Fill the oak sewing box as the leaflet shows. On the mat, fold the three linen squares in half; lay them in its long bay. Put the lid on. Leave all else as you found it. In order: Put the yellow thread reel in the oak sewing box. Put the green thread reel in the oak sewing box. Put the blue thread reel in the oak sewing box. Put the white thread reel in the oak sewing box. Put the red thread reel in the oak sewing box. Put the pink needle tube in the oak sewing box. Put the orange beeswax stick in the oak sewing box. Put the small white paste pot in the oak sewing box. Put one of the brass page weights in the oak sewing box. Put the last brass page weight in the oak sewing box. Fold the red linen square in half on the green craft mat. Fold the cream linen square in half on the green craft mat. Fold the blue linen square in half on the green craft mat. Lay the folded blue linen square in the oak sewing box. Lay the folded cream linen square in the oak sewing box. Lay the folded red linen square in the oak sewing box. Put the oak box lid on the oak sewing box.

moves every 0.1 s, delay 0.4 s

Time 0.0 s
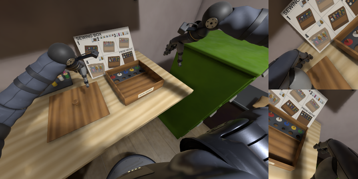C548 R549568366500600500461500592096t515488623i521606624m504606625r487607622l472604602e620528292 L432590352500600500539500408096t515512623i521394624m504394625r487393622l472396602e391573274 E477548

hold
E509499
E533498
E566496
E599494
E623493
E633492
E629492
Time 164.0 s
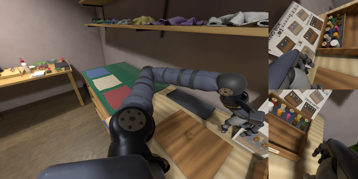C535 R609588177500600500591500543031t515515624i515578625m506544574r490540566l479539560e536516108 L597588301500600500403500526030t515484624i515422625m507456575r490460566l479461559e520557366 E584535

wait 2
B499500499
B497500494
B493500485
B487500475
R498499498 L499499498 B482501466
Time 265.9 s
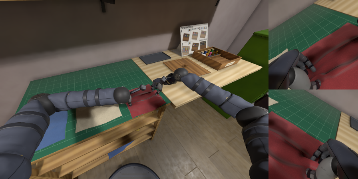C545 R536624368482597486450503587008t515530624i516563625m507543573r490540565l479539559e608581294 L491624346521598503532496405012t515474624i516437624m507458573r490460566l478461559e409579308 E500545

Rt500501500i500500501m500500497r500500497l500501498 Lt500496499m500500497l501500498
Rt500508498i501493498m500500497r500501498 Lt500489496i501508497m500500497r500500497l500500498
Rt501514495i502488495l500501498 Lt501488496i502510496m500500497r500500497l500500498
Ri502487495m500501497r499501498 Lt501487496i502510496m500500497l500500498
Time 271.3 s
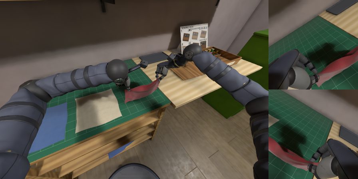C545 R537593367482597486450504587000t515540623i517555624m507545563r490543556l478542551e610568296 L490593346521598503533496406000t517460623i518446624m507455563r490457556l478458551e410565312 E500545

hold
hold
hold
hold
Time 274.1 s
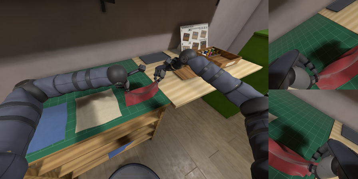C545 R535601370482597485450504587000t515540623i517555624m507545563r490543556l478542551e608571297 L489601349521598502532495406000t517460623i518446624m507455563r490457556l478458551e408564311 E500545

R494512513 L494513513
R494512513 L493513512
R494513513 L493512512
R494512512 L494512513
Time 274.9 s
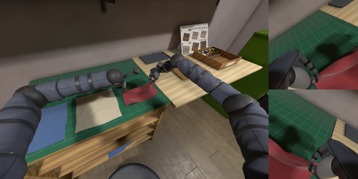C545 R531612382482597485450504587000t515540623i517555624m507545563r490543556l478542551e598576303 L483611360521598503532496406000t517460623i518446624m507455563r490457556l478458551e405569309 E500545

R494511512 L494512512
R496510510 L495509509
R497506507 L497505507
R498503505 L497503505
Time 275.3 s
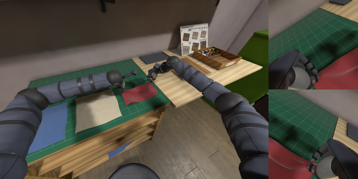C545 R528617387482597485450504587000t515540623i517555624m507545563r490543556l478542551e592577306 L481617366521598503532496406000t517460623i518446624m507455563r490457556l478458551e404571308 E500545

R498503505 L497503505
R498503506 L497504505
R497503506 L497504505
R498502503
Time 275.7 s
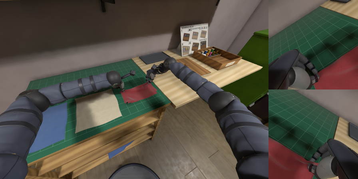C545 R526621391482597486450504587000t515540623i517555624m507545563r490543556l478542551e587578308 L479621370521598503532495405000t517460623i518446624m507455563r490457556l478458551e404573308 E500545

hold
L500500500
hold
R500500500 L500500500
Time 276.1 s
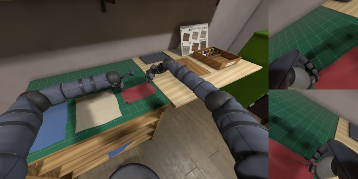C545 R526622393482597486450504587000t515540623i517555624m507545563r490543556l478542551e584578309 L478622372521598503532496406000t517460623i518446624m507455563r490457556l478458551e404574307 E500545

Rt500501499i500499499m500500502r500499502l500499501 Lt500490496i500509496m500500502r500501502l500501501
Rt500493501i499506501m499500505r500499504l501497503 Lt499503500i498497500m500502507r500502505l501502505
Rt500488501i499510501m500498508r500497507l501498507 Lt498512501i498489501m500501507r500504507l500501505
Rt500488501i499510501m500499509r500498507 Lt499514501i498487501r500502507l501501507
Rr500499505l500500504 Lt499510501m500500502
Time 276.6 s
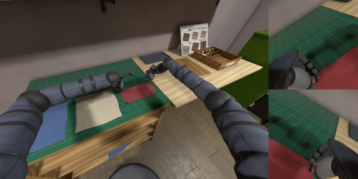C545 R526622393482597486450504587000t515540623i517555624m507545563r490543556l478542551e584578310 L478622372521598503533496406000t517460623i518446624m507455563r490457556l478458551e404574307 E500545

Rm500500502r500500502l500500502 Li499496500m500500502r500499503l501501503
Ri499501500m499500501r500500502 Lm500500502r500500502
Rl500500501 Lm500500502
R500499500 Li500501501m499500502
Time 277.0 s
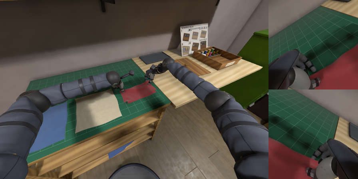C545 R526622393482597486450503587010t515529624i516565625m507543572r490540564l479539558e584578310 L478622372521598503533496406010t515471624i516435625m507456570r490460564l479460558e404574307 E500545

L500499500m499500502
R500499500 L500498500i500501500
R500498500
R501496499 L501496498
R502494497 L501494497
R502493496 L501493496
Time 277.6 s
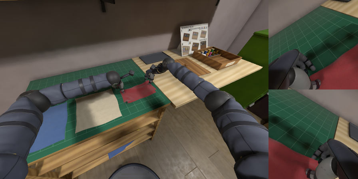C545 R526622393482597486450503587012t515527624i515566625m506543574r490540566l478539559e584578310 L478622372521598503533496406013t515473624i515433626m506457573r490460566l479461559e404574307 E500545

R502492496 L502493496
R502492496 L502492496
R502493496 L502492497
R502493496 L501493497
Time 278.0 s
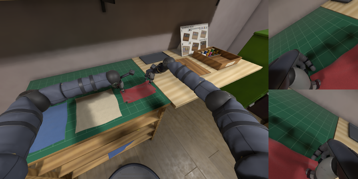C545 R526621393482597486450504587012t515527624i515566625m506543574r490540566l478539559e585577309 L478620371521598503532496406013t515473624i515434625m506457574r490460566l479461559e404573307 E500545

R502494497 L502494496
R501496498 L501496497
hold
hold
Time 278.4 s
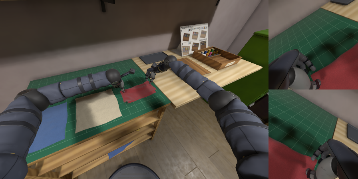C545 R527618391482597486450503587012t515527624i515566625m506543574r490540566l478539559e587577309 L479617370521598503533496406013t515473624i515434625m506457574r490460566l479461559e404572308 E500545

hold
hold
R501502496499500499500 L503502494499501500500
R502504491498499499500 L506505489498501499500
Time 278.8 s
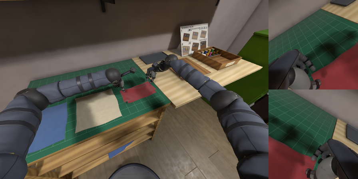C545 R527616390482597486450503587012t515527624i515566625m506543574r490540566l478539559e589576308 L479616369521598503532496406013t515473624i515434625m506457574r490460566l479461559e404571308 E500545

R503506489497499499500 L507506486497500499500
R503506490497499499500 L507505486497500499500
R502506490498500498500 L508505486498501499500
R502506489498500498500 L508506486498501499500
R502506489497499499500 L507506486497501500500
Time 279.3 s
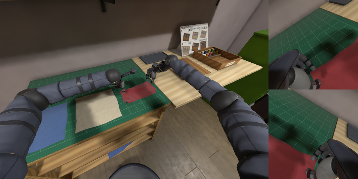C545 R528617389483597484450505586012t515527624i515566625m506543574r490540566l478539559e589576308 L481617366522598501532494405013t515473624i515434625m506457574r490460566l479461559e404572308 E500545

R502505491497499499500 L506505488497501500500
R502504495 L505505492
R501504498 L502504497e499499500
R500503499 L500503500
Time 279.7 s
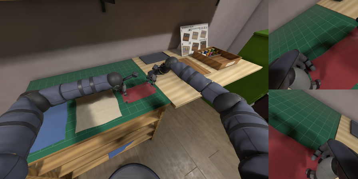C545 R529619384485597481450509586012t515527624i515566625m506543574r490540566l478539559e592577306 L484619360523597498531490405013t515473624i515434625m506457574r490460566l479461559e405574307 E500545

R499503500 L499503501
R499503500 L500504500
R500503500 L500503500
R500502501 L501501499
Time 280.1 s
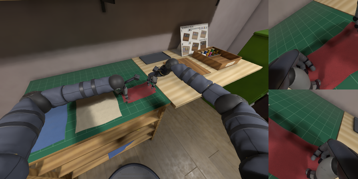C545 R529622381486597478449512585012t515527624i515566625m506543574r490540566l478539559e593578305 L486621357523597495530488405013t515473624i515434625m506457574r490460566l479461559e406575308 E500545

R500501503 L502501499
R500500504 L502501499
R500500504 L502500499
R500500504 L503500498
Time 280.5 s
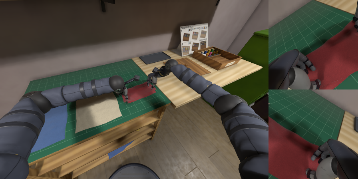C545 R529623381486597478449512585012t515527624i515566625m506543574r490540566l478539559e593579305 L486623357523597495530488405013t515473624i515434625m506457574r490460566l479461559e406575308 E500545

R500500504i500501501 L503500498
R500500504 L502500499
R499500503 L502500499
R500500502
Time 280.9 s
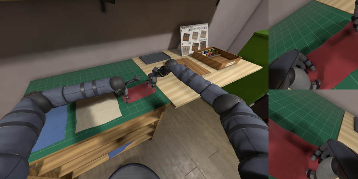C545 R529623383486597478449512585012t515527624i515566625m506543574r490540566l478539559e591579306 L486623357523597495530488405013t515473624i515434625m506457574r490460566l479461559e406576308 E500545

hold
Ri499501500
Ri499501500
hold
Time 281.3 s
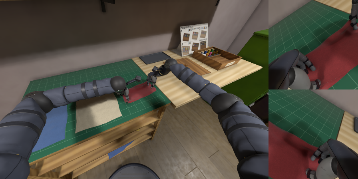C545 R529623384486597478449512585012t515527624i515566626m506543574r490540566l478539559e590579307 L487623356523597495530488405013t515473624i515434625m506457574r490460566l479461559e407576308 E500545

hold
R500501500 L501500500i499500501
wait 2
Ri499501500
hold
Li500500499
R500501501 L501501500
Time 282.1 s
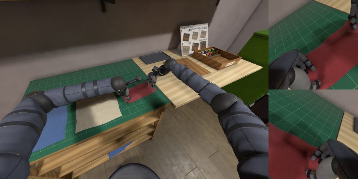C545 R529623385486597478449512585012t515527624i515566625m506543574r490540566l478539559e590579307 L488623356523597495530488405013t515473624i515434626m506457574r490460566l479461559e407576308 E500545

R501501503 L503501499
R502501505 L504501499i500499500
R501501505i500502500 L504501498
R501501505 L504500498
R501501505i500503500 L504500498
R501500504i499503500 L503501499
hold
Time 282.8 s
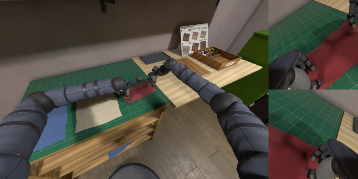C545 R529623386486597478449512585012t515527624i515565625m506543574r490540566l478539559e589578307 L489623356523597495530488405013t515473624i515434625m506457574r490460566l479461559e408576309 E500545

Ri499503501
hold
R500501500
hold
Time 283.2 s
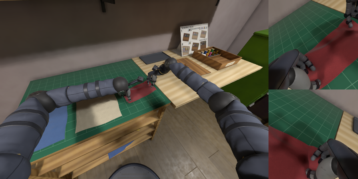C545 R530623388486597478449512585012t515527624i515566625m506543574r490540566l478539559e587578308 L490623355523597495530488405013t515473624i515434625m506457574r490460566l479461559e409576309 E500545

R500500500 L500499500
R500497500 L500496500
R500494500e501493503 L500494500
R500492500i499500500 L500492500
R501487497i500498500 L501487498
R504479490 L503479494
R507473485 L505473490e501487504
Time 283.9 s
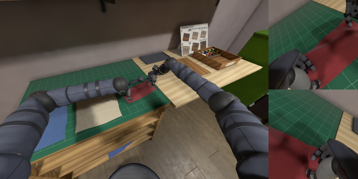C545 R530623387486597478449512585013t515527624i515568626m506543574r490540566l478539559e588578308 L490622355523597495530488405013t515473624i515434625m506457574r490460566l479461559e409576309 E500545

R508472484 L506472488e503485505
R505478488 L504478491e503487504
R502489494 L501490496e502494502
L500498500
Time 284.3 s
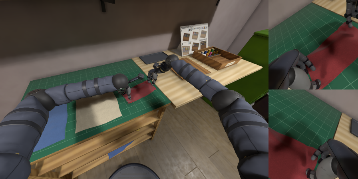C545 R531617386487597478449512585013t515527624i515567626m506543574r490540566l478539559e591575308 L491617353523597495530488405013t515473624i515434625m506457574r490460566l479461559e409574310 E500545

hold
hold
B500500504
B500500514
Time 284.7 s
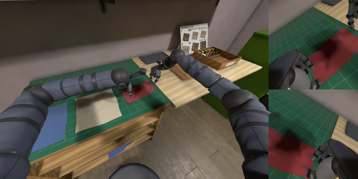C545 R533608381486597479449512585013t515527624i515567626m506543574r490540566l478539559e596572306 L492608350523597495530488405013t515473624i515434625m506457574r490460566l479461559e410569311 E500545

B500500530
R498500500 L498500500 B500500546
R497500500 L497500500500499499500 B500500558
B500500566
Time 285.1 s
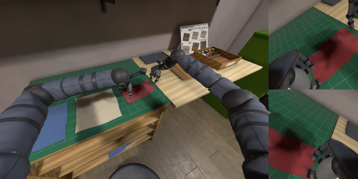C545 R533608381486597478449512585013t515527624i515567626m506543574r490540566l478539559e595572306 L492608350523597495530488405013t515473624i515434625m506457574r490460566l479461559e409569311 E500545

L499500499 B500500571
R499500500 B500500572
B500500569
B500500561
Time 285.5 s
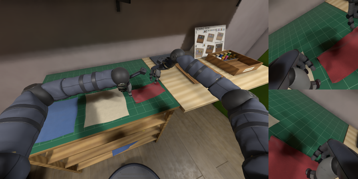C545 R532608381486597478449512585013t515527624i515567626m506543574r490540566l478539559e593572308 L492608350524597495531488406013t515473624i515434625m506457574r490460566l479461559e407569309 E500545

R501499499 B500500551
B500500537
B500500522
R502500500 L502500500
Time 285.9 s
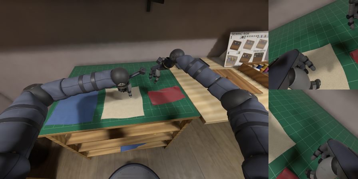C545 R532608381486597478449512585013t515527624i515567626m506543574r490540566l478539559e596572306 L492608350524597495531488406013t515473624i515434625m506457574r490460566l479461559e410569311 E500545

R503500500
hold
hold
hold
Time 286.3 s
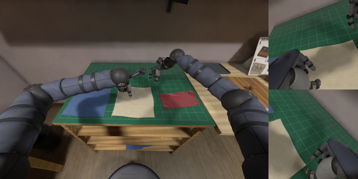C545 R532608381487597478449512585013t515527624i515567626m506543574r490540566l478539559e596572306 L492608350524597495531488406013t515473624i515434625m506457574r490460566l479461559e410569311 E500545

R498502492501504500500t500498500i500501499 L495503501501503500500t500501500i500498500
R497505483502508501500t500496500i500503499 L491505502502507500500t500503500i500497500
R497507479502509501500i500503500 L488506502502509500500i500497500
R496506479502509500500t500496500i500505500 L488506502502508500500t500504500i499496500
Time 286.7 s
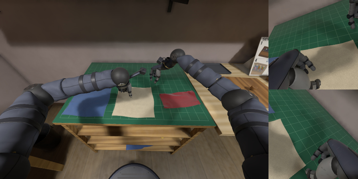C545 R533608381486597478449512585013t515527624i515567626m506543574r490540566l478539559e596572306 L492608350524597495531488406013t515473624i515434625m506457574r490460566l479461559e410569311 E500545

R495506480502509500500 L488506502502508500500
R495506480501509501500t500497500i500504500 L488506503502509500500t501504500i500496500
R496507480501509501500 L489507503502509500500t500503500
R496507480502509501500t500496500i500503500 L489507502502508500500t500504500i500497500
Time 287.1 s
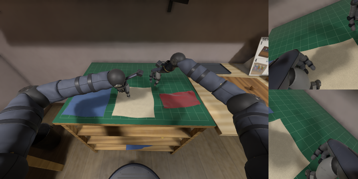C545 R532610375484597482457510590017t515524624i515569625m506543574r490540566l478539559e601574302 L489610351523597495523490403017t515475624i515431625m506457574r490460566l479461559e405570309 E500545

R496507480502509500500 L488506502502508500500i500498500
R496506480501509500500t500496500i499503500 L488506503502508500500t500504500i500496500
R496506480501509501500 L489506503502508500500i500497500
R496506480502508501500t500496500i500504500 L489506502502508500500t501503500i500497500
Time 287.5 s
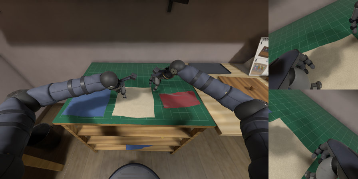C545 R530613367481597487470507595022t515521624i515573625m506543574r490540566l478539559e606576297 L484612352522597495510493401023t515479624i515427625m506457574r490460566l479461559e399571305 E500545

R496507480502509500500i500503500e504503495 L489506502502508500500t500503500i500498500
R496507481502508500500 L489507502502508500500t500502500
R497507488501505500500 L492508502
R499509495 L497509501
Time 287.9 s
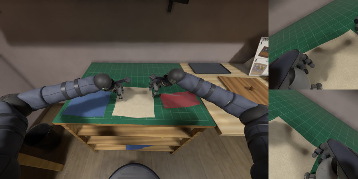C545 R528615358479597492483504598028t515517624i515576625m506543574r490540566l478539559e609579293 L479615353521598495498495400029t515483624i515423625m506457574r490460566l479461559e393572300 E500545

R500510499 L500509500
R500510501 L501509500
R500507501 L501507500e501499501
R500505500 L500505500e499498500
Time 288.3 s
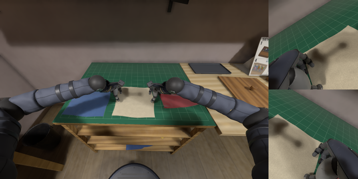C545 R526619351478597498494501600032t515514624i515579625m506543574r490540566l478539559e611581291 L475618354521598496488498401032t515486624i515421625m506457574r490460566l479461559e389573296 E500545

R500503499 L500503500
R500503499 L500504500
R500504500 L500504500
R500504500 L500504500
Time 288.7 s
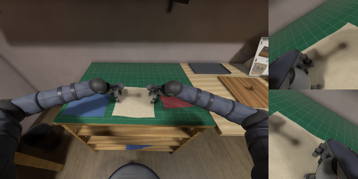C545 R526622351478597497494501600032t515514624i515579625m506543574r490540566l478539559e610583290 L475622354521598495488498401032t515486624i515421625m506457574r490460566l479461559e389573296 E500545

R500503500
Li499499500
L500504499499501501500
Li499498500
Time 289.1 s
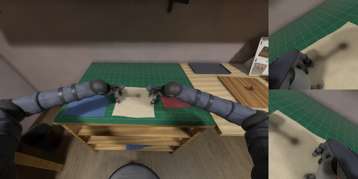C545 R526624351478597497494501600032t515514624i515579625m506543574r490540566l478539559e610583290 L475623354521598496488498401032t515486624i515422625m506457574r490460566l479461559e389574296 E500545

L499504500499500500500
hold
Li500498501
Rt500502500i500499500 Lt500499500i500500501
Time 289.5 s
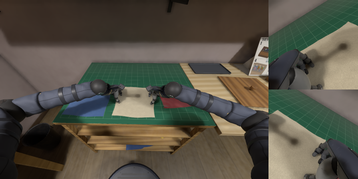C545 R526624352478597498494501600032t515514624i515579625m506543574r490540566l478539559e610583290 L475623355521598496488499401032t515486624i515421625m506457574r490460566l479461559e389574297 E500545

Rt500506500i500495500m500500499r500500499l500500499 Lt500494500i500505500m500500499r500500499l500500499
Rt501511499i501490499m501500497r500500497l501500497 L500504500t501489499i501509499m501500497r500500497l500500497
Rt501516498i501485498 Lt501487498i501513498
Rt501518497i502481497m500500497r500500497 Lt500489498i501513498m500500497r500500497
Rm500500497r500500497l501500498 Lt500494499m500500497r500500497l501499498
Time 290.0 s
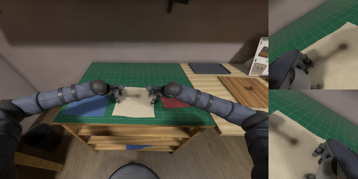C545 R526624352478597498494501600032t515514624i515579625m506543574r490540566l478539559e610583290 L475623355521598497488499401031t515485624i515422626m506457574r490460566l479461559e388574296 E500545

R500502499499500500500t500506499i501492499l500500498 Lt500498500l501500498
Rt500498501i500500501m500500499r500500499l500500499 Lt500502501i500501500m500500499r500500499l501500499
Rt499491502i499508502m500500502r500500502l500500502 Lt499506501i499497501m500500502r500500502l500500502
Rt499487502i498512502m500500505r500501504 Lt499509501i499494501m500501504r499499504l500500502
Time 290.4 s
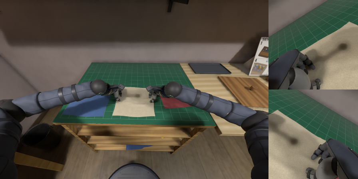C545 R526624351478597498494501600007t516532622i516565623m506543570r490540563l479539557e610583290 L475623355521598496488499401013t516472623i516432624m506457570r490460563l479461557e389574296 E500545

Rt499487502i498512502m500500505 Lt499509501i499494501
Rt499488502i498512502m500500502r500500502l500500502 Lt500508501i499493501m500500502r500500502l500500502
R500502501t499491501i498511501m500500501r500500502 Lt500506501i499493501m500499502r500500502
Rt499493501i498511501m500500501l500500502 Lt500506501i499493501l500500502
Rt500494500 Li499493501
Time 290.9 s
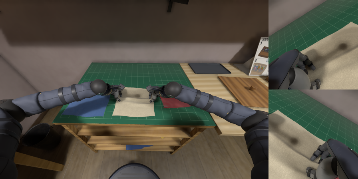C545 R526624351478597497494501600013t516527623i516566624m506543572r490540564l479539557e610583290 L475623355521598496488499401016t515475623i516431624m506457572r490460564l479461557e389574297 E500545

Rt500496500i499508501 Li499493501
hold
Rt500501500
Rt500507499i500498500m500500499r500500499 Li499493502
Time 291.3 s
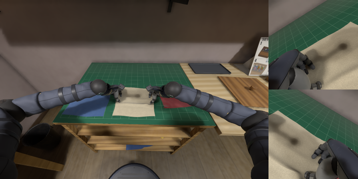C545 R526624351478597497494501600023t515519624i515572625m506543574r490540566l479539559e610583290 L475623355521598496488499401021t515479624i515429625m506457574r490460566l479461559e389574297 E500545

R500501502t501511499i501493499m500500497r500500497l500500498 L500501501t499501501
R500497502t501512498i502490498r500500498l501500498 L500498501i500492501
R500493501t500507499i501493499r500500498 L500494501t500500499i500491500
R500489500t499500500i500501500m500500501r500500501 L500490500t501496499i500497499
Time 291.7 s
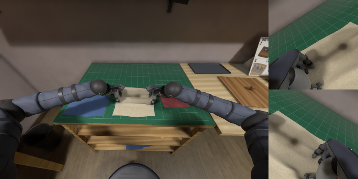C545 R526624351478597497494501600027t515516624i515573625m506543574r490540566l479539560e610583291 L475623355521598496488499401025t515482624i515428625m506457574r490460566l479461559e389574297 E500545

R500488499t499489502i499512502m500500502l500500502 L500488499t500502499i500499499
R500489499t500487501i499513501r500500502 L500489500t500503500i500502499
R500492495m500500502 L500493495
R499496487t500496500 L501497486
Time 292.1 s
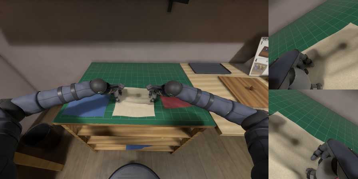C545 R526622351478597497494502600011t516528623i516565624m507543571r490540564l479539558e610583290 L475621354521598496488498401030t515483625i515419626m506456574r490460566l479461559e389573296 E500545

R498499480 L502499480i500501500
R498500478 L503500478
R499503484 L502503484
R499507493 L501507493
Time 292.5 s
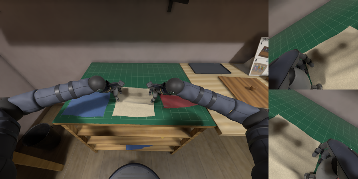C545 R526618350478597497494502600030t515516624i515578625m507543574r491540566l479539560e611581291 L475618352521598496488498401031t515484624i515421625m506456574r490460566l479461559e388572296 E500545

R500509498 L500509499
R500509500 L500509501
R500508500 L500508500
R500506500 L500506500
